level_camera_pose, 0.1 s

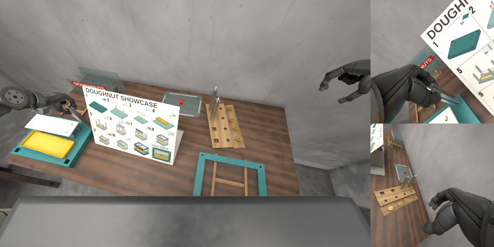R 409 279 270, 0 100 0, -42 0 91, 40, tips 13 13 104, 20 66 106, 6 65 105, -8 34 55, -18 33 50. L -502 487 370, -2 100 1, -22 0 -97, 14, tips 13 -24 105, 20 -51 106, 5 -51 106, -8 -36 47, -18 -35 43. Base. Head 0 58. Camera 668, 0 85 52, 100 0 0
R602570318500600500458500591040t500500500i500500500m500500500r500500500l500500500 L374622343498600501478500403014t500500500i500500500m500500500r500500500l500500500 B500500500 E500500

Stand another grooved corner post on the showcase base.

Rl500500499 L375623343498600501478500403000t502478493i498513495m500508497r500501500l500501501
